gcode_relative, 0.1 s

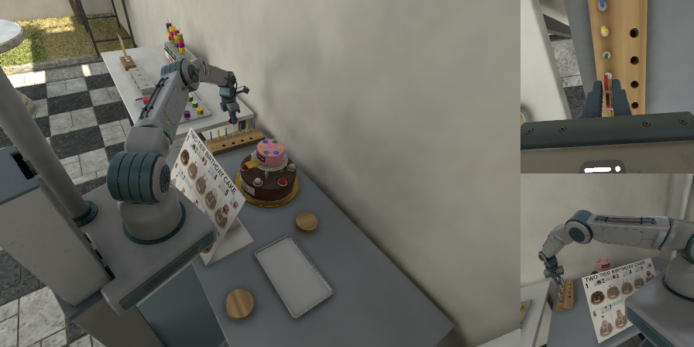R 678 360 122, 15 -4 -99, -32 -95 -1, 13. Base. Camera -86 -489 882, 54 46 -70, 69 -72 6

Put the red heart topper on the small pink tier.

G91 G1 X0.0 Y-0.4 Z-0.4 A0.0 B0.0 C-0.1 S9.7
